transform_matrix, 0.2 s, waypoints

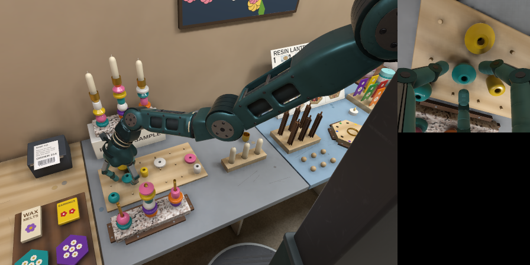R 258 499 38, 0 -1 -100, 23 -97 1, 51, tips 0 -34 153, 29 17 152, -29 17 152. Base. Camera -283 315 730, 73 -7 -68, -7 -100 3
matrix: 0.974 0.228 -0.001 0.258 0.228 -0.974 -0.009 0.499 -0.003 0.009 -1.000 0.038; gripper: 0.051; thumb: 0.000 -0.034 0.153; index: 0.029 0.017 0.152; middle: -0.029 0.017 0.152
base: 0.000 0.000 0.000

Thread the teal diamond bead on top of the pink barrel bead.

matrix: 0.972 0.236 0.006 0.259 0.236 -0.972 -0.005 0.499 0.005 0.006 -1.000 0.030; middle: -0.030 0.017 0.152
base: 0.000 0.000 0.001
